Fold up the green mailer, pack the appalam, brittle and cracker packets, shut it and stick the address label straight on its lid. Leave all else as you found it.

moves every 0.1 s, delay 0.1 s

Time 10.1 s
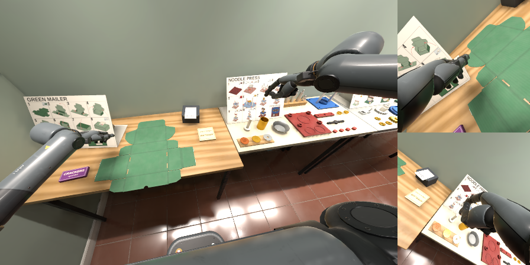C548 R578573355500600500483500599000t536577594i530610621m506540565r487538560e616510247 L383633344500600492506492401000t567405580i527419605m506415611r484421605e382585234 E490548

R499501500
R498503502500499500500
R497506505499498500500
R495509508499497501500
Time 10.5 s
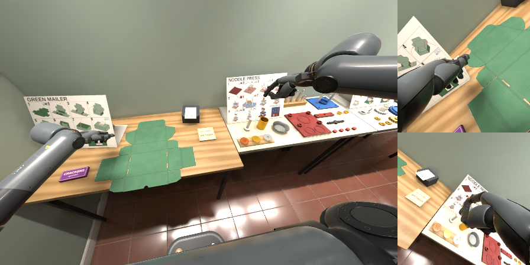C547 R578574355500600500482500598000t536577594i530610621m506540565r487538560e616511248 L384633344500600492506492401000t567405580i527419605m506415611r484421605e382585234 E490548

R491513510499496501500e509517516
R488517511499495501500e510522520
R486520513499495501500e510525524
R483523514498494501500
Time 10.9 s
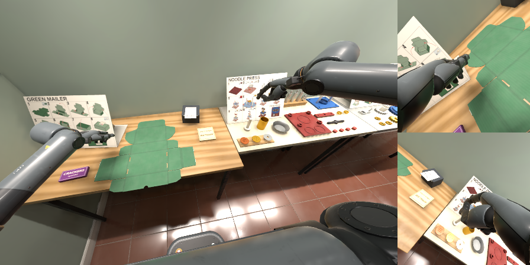C548 R573580360499600498476502597000t536577594i530610621m506540565r487538560e620518255 L384632344500600492506492401000t567405580i527419605m506415611r484421605e382585234 E490548

R478526515498493501500
R474530515499493500500
R469531515499492500500
R464533513498491500500
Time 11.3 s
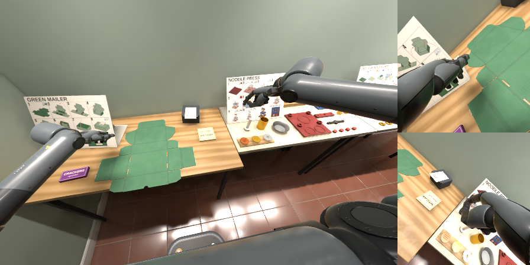C548 R563593366499600495466504594000t536577594i530610621m506540565r487538560e622532269 L384633344500600492506492401000t567405580i527419605m506415611r484421605e382585234 E490548

R460534511499491500500
R456534509499491500500
R452533506499491500500
R449532503500491499500e477541530
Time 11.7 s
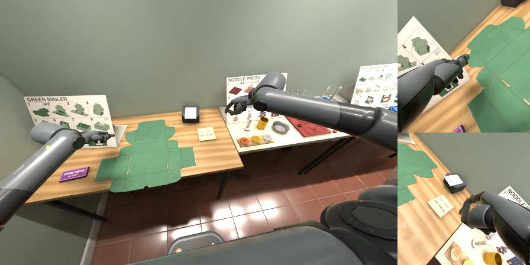C548 R543609371500600491452508587000t536577594i530610621m506540565r487538560e616555288 L384633344500600492506492401000t567405580i527419605m506415611r484421605e382585234 E490548

R447530500500491499500e474542526
R447528497500491499500e472537523
R447524494501491499500e470533520
R449520491501492499500e470531516
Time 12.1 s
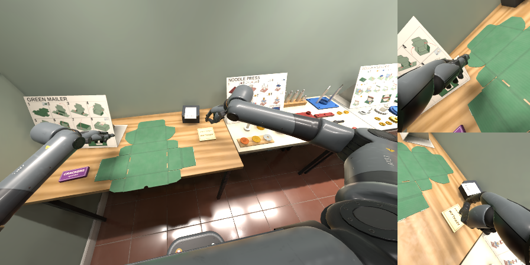C548 R523621370503600491442509581000t536577594i530610621m506540565r487538560e607567296 L384633344500600492506492401000t567405580i527419605m506415611r484421605e382585234 E490548

R453517490501493500500e471527513
R457514489501493500500e473523510
R463510489501494499500e475519507
R469508490501495499500e478516505
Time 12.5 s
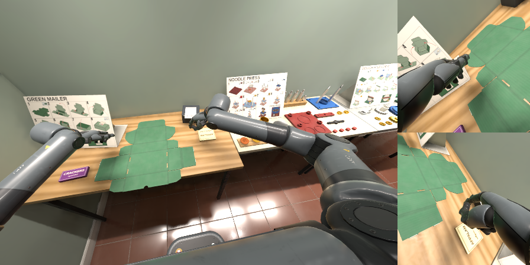C548 R503627366505600492433509574000t536577594i530610621m506540565r487538560e594579303 L384632344500600492506492401000t567405580i527419605m506415611r484421605e382585234 E490548

R476506492501496500500
R483504494
R491502497501499500500
R497501498
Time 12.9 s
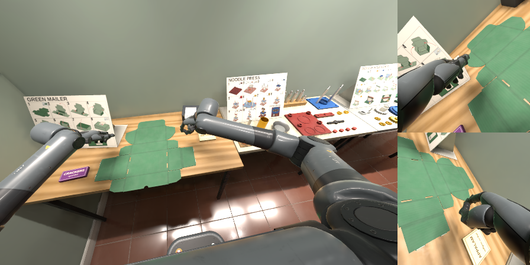C548 R493630363506600493430509571000t536577594i530610621m506540565r487538560e586584305 L384633344500600492506492401000t567405580i527419605m506415611r484421605e382585234 E490548

R499500499
hold
hold
E509500
E533499
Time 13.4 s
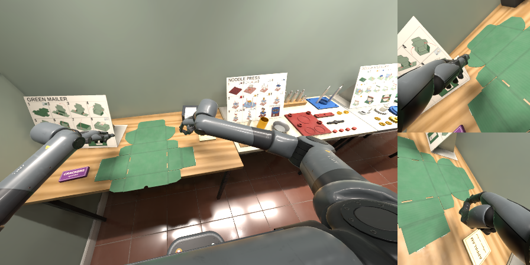C548 R493630363506600494430509571000t536577594i530610621m506540565r487538560e586584305 L384633344500600492506492401000t567405580i527419605m506415611r484421605e382585234 E490548

E564498
E589497
E594497
E577497
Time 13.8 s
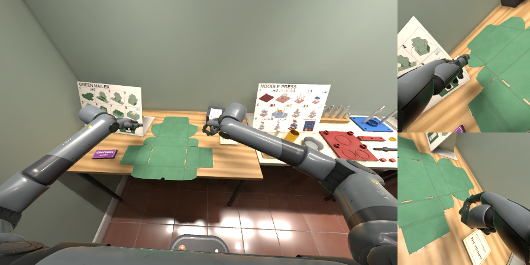C547 R535630359504600492456509589000t536577594i530610621m506540565r487538560e605585274 L426633376498600492474492404000t567405580i527419605m506415611r484421605e389585272 E509547

hold
hold
hold
hold
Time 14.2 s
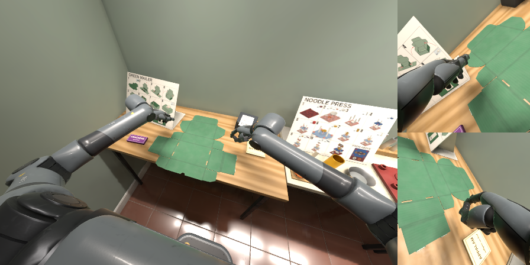C547 R555631352503600492470509595000t536577594i530610621m506540565r487538560e611585257 L450633386496600492459492409000t567405580i527419605m506415611r484421605e397585289 E518547

hold
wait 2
R500519500 L500519500
R500537500 L500538500
R500544499 L500545499
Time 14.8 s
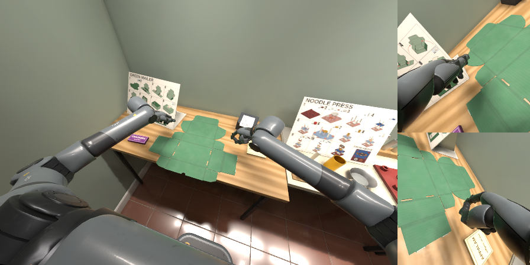C546 R556636352503600491471509595000t536577594i530610621m506540565r487538560e610586257 L451638386496600492459491409000t567405580i527419605m506415611r484421605e398586290 E518547

R500540500 L499539500
R500532499 L499531499
R499522499 L500523499
R500518500 L500518500
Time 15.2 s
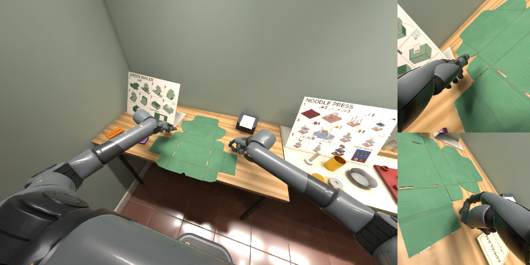C547 R556652352503600491471509595000t536577594i530610621m506540565r487538560e606593255 L450655386496600492459491409000t567405580i527419605m506415611r484421605e402593288 E518547

R500518500 L500518500500501500500
R500517500 L500517500
R500515500 L500514500
R500509500 L500508500
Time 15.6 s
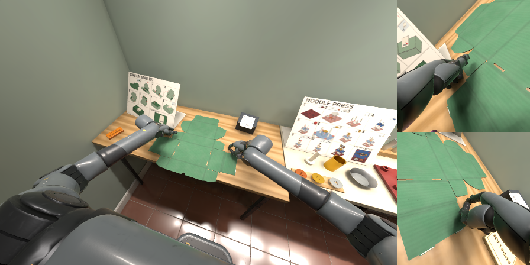C547 R556659352503600492471509595000t536577594i530610621m506540565r487538560e604596255 L451662386497600492458491410000t567405580i527419605m506416611r484421605e405596288 E518547

hold
hold
hold
R499504497 L499502498
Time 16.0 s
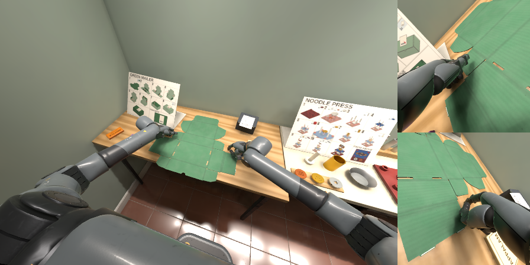C546 R556660352502600493471507595000t536577594i530611621m506540565r487538560e604596255 L451662386496600493458492410000t567405580i527419605m506416610r484421605e405596288 E518547

R498504494 L498502494m500499501
R496504488i500499500 L497502488
R495503483 L495502483
R494503480 L493502481
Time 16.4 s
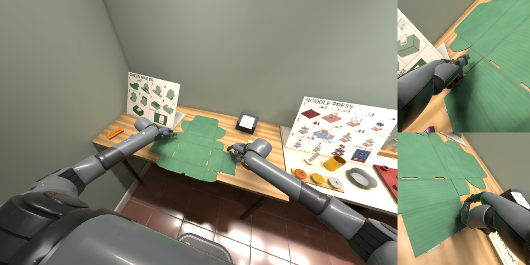C547 R554660349502600493471507595000t536577594i530614619m506540565r487538560e604597252 L450662383496600493458492410000t567405580i527419605m506414610r484421605e403596286 E518547

R494502480i499494502 L493502480m500501501
R494502480 L494502480
R495503480 L494503481
R495503480i499494502 L494503481
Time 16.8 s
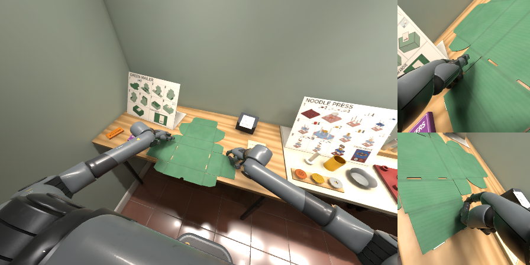C547 R552660340502600493471507595000t536577594i530613619m506540565r487538560e607598246 L447662374497600493458493409000t567405580i527419605m506414611r484421605e397594278 E518547

R494503480 L494503480m500502501
R494503480 L493503479
R494500481i499494502 L494499481
R495486487498498500500 L497483490
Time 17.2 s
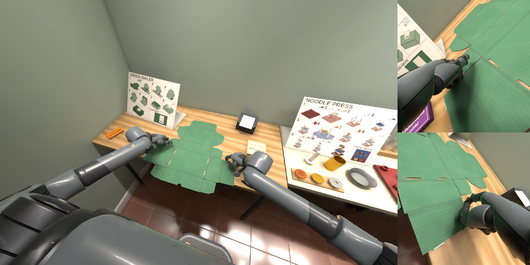C546 R549660332502600493471507595000t536577594i530611620m506540565r487538560e608600240 L444662366496600493458492409000t567405580i527419605m506415611r484421605e393593271 E518547

R493472494498495500500i499493503e510486506 L501464500m500501501
R485474492499489500500i500500501 L511457509m500499500e494483513
R475487484499484501500i500504499 L521462514500499500500m500499499e502491520
R471495481499483501500 L530472519501498499500
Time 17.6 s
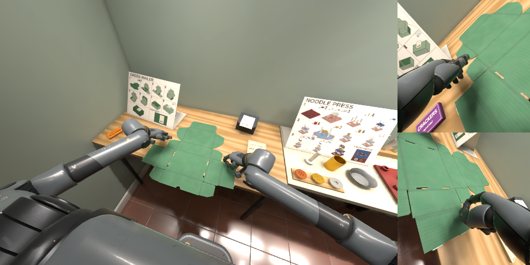C547 R543651327503600492457508590000t536577594i529607622m506540565r487538560e611595242 L448646369496600493459492409000t567405580i527419605m506415611r484421605e391587275 E518547

R470497481499482501500 L536482522502498499500
R470498480499482502500 L539487524502499499500
R471498480498482502500 L540487524502499499500
R471498480499482501500 L540488524502499499500
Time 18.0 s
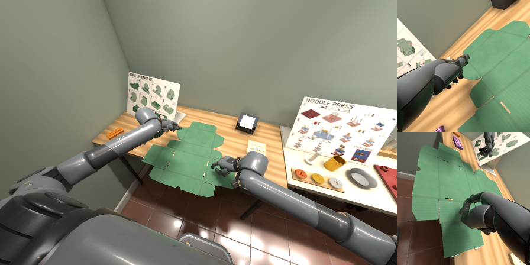C547 R531650320503600492437508577000t536577594i529610621m506540565r487538560e611595244 L463640377498600495461494408000t567405580i527419605m506415611r484421605e398591284 E518547

R470498480499482501500 L540488523503499499500
R470498480499482502500 L539488523503498499500
R470499480499482502500 L539488524503498499500
R469502480499483502500 L539488524503499499500
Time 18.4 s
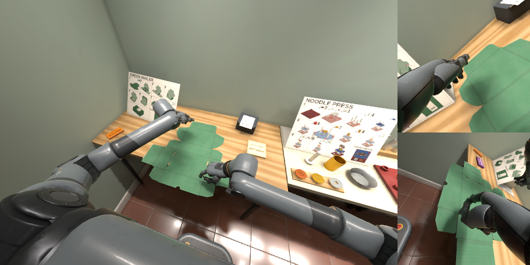C547 R517650310504600491416508554000t536577594i529610621m506540565r487538560e608594250 L482634389499600498463498407000t567405580i527419605m506415611r484421605e414595299 E518547

R467505483499484502500 L540488523503499499500
R468517492499489501500 L539488523502499499500
R471527500499494500500 L539488524502499499500
R481526502 L539488524503498499500
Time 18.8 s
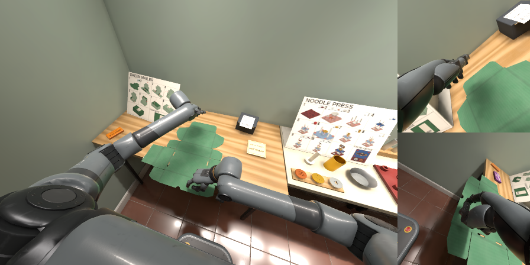C547 R504655306504599490408508540000t536577594i529610621m506540565r487538560e602597255 L497630398500600500464500407000t567405580i527419605m506415611r484421605e426594307 E518547

R492518502 L539488523503498499500
R498514500501500501500 L538488522503499499500
R500512499 L533489519503499499500
R501508499 L519493512
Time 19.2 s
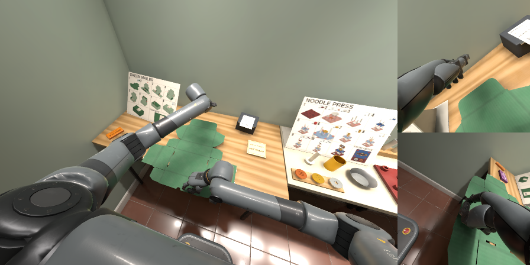C547 R501663307504600491408507538000t536577594i530610621m506540565r487538560e597601257 L514625408501600504466504406000t567405580i527419605m506415611r484421605e443590316 E518547

R500503500 L506498504
hold
hold
hold
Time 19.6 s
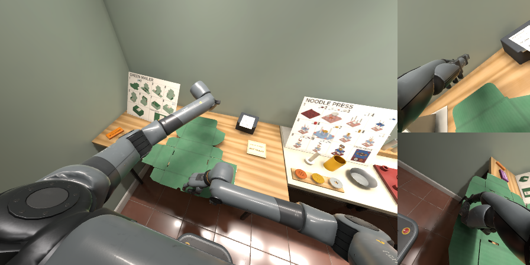C547 R501664307504600491408507538000t536577594i530610621m506540565r487538560e597601256 L518624410502600505467505406000t567405580i527419605m506415611r484421605e449588318 E518547

hold
L500521506
L499541512
L500550514500501500500
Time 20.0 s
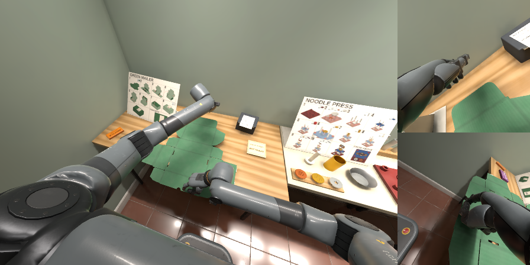C546 R501664307504600491408507538000t536577594i530610620m506540565r487538560e597601257 L518630412502600505467505406000t567405580i527419605m506415611r484421605e450588318 E518547

L500549514
L501548510
L500544504
L498529491
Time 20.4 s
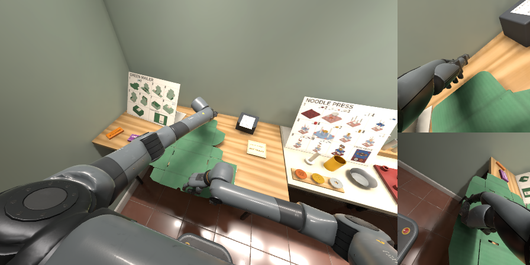C547 R501664307504600491408507538000t536577594i530610620m506540565r487538560e596601256 L518651416502600504466504406000t567405580i527419605m506415611r484421605e460589316 E518547

L495513481e476517491
L494504485
hold
hold
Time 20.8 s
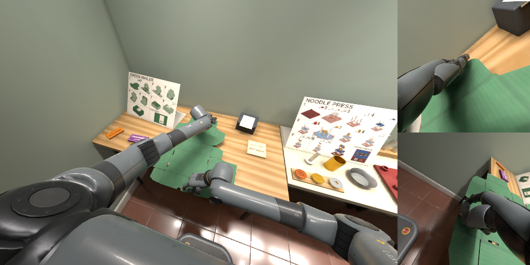C546 R501664307504600491408507538000t536577594i530610621m506540565r487538560e597601256 L516656411502600505466506406000t567405580i527419605m506415611r484421605e456594314 E518547

Li499508497m500509496r501508496
Li500506496m500507495r500506495
Lt499500500i500506496m500506496r500506496
Li500505498m500505497r500505498
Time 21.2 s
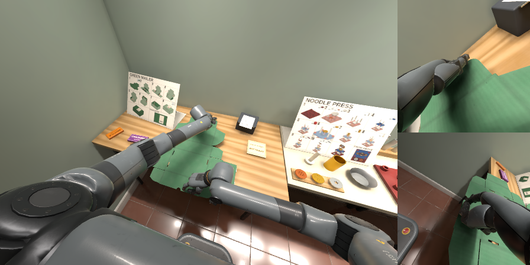C547 R501664307504600491408507538000t536577594i530610620m506540565r487538560e596601256 L516656411502600505466505406000t567405580i527426601m506423606r485428601e455594313 E518547

Lt498499499i500504498m500505497r500504498
Lt496498499i500504498m500504497r500504498
R500498500 Lt495498499
R501489501 Lt495498499
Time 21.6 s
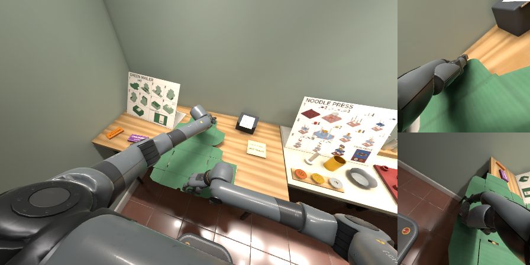C547 R501664307504600491408507538000t536577594i530610620m506540565r487538560e596601256 L516656411502600505466505406000t563403579i526430598m506428603r485433599e455594313 E518547

R506480503501500500500 Lt496498499
R519480508503500499500
R533484514505499498500 Lt501500500
R540487517506498498500
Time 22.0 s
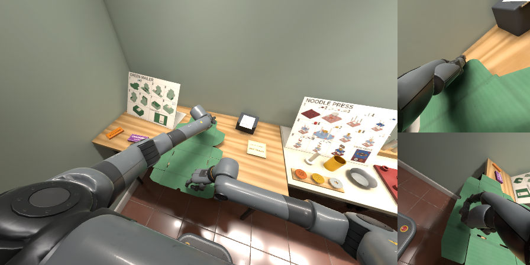C547 R509656310505600495408507538000t536577594i530610621m506540565r487538560e603596256 L516656411502600505466505406000t559401578i526431598m506428602r485433598e456594313 E518547

R542488518506498498500 Lt503501501
R542490518506499498500 Lt503502501
R542491518506499498500 Lt503502501
R542497517505499499500
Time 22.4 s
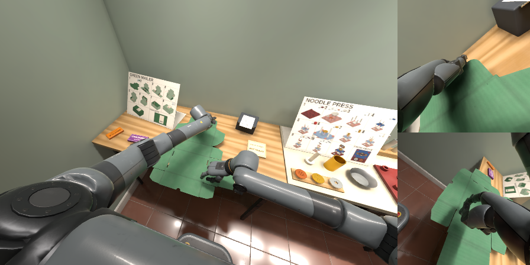C547 R525652317507600504407506537000t536577594i530610621m506540565r487538560e610590252 L516656411502600505466505406000t562403579i526431598m506428602r485433598e455594313 E518547

R541505516503499499500 L500499499t502501500
R530514511 L499496498
R516519506 L498493497
R505521502 L498491496t501500500
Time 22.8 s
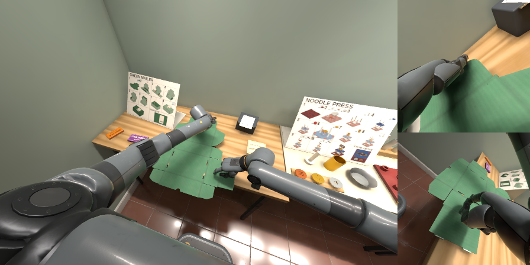C547 R540655323508599508407505536000t536577594i530610621m506540565r487538560e616584249 L516655411502600505466505406000t565404579i526431598m506428602r485433598e454595313 E518547

R500519500 L499492495
R500512499 L500495497
hold
R500509498
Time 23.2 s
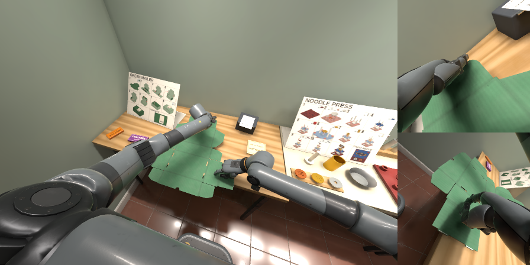C546 R540660325506599509407503536000t536577594i530611620m506540565r487538560e615586249 L515652410502600505466506406000t565404579i526431598m506428602r485433598e452595313 E518547

hold
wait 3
L499500501
Ri500498501
hold
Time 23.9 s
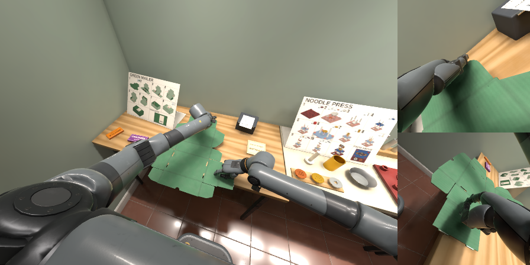C546 R540660324505599509407502536000t536577594i530611620m506540565r487538560e615586248 L515652410502600505466505406000t565404579i526431598m506428602r485433598e452595313 E518547

hold
L498484493t501500500i500499501m500499501r500499501
L496467484t501501500i500495503m500495504r500495504
L494459480i501493503m500491505r499493505
L493460480499500500500i501493503m500490505r499490505
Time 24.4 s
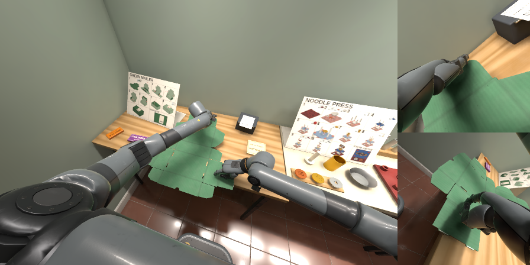C546 R540660324505599509407501536000t536577594i530611620m506540565r487538560e615586248 L514645406502600505466506406000t566404579i526429600m506426604r485431600e446596312 E518547

Ri500498501 L493462479498503501500i501493503m500492505
L492464478497507501500i501493503m500496503e475491501
L489466476496510501500i500495502
L487467474496512502500t501500501i500498501
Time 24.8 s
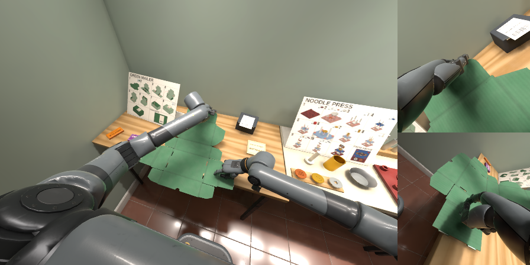C546 R540660324505599509407501536000t536577594i530611620m506540565r487538560e615586248 L511628397501600504462504408000t566405579i527418605m506416611r484422605e435595311 E518547

Ri500497502 L487470471496513502500
L487472469496513502500t501500501i500502500
Ri500497501 L486475467496513502500t501501500i500503500
Ri500496501 L485478466496513502500t502501500i500504499
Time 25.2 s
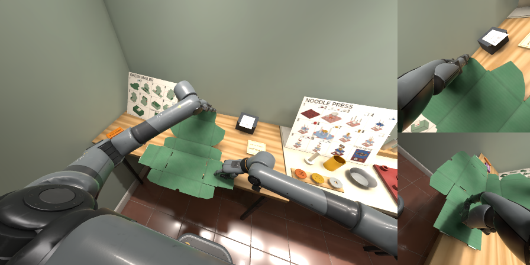C546 R540660324505599509407501536000t536577594i530611621m506540565r487538560e615586248 L506614384499600500445499416000t567405580i528415606m506416611r484422605e424591310 E518547

L485482464496513503500i500504499
Ri500497501 L485486463496513503500t501501500i500505498
Ri500496501 L485490461496513503500t499500500
L485493460496514503500
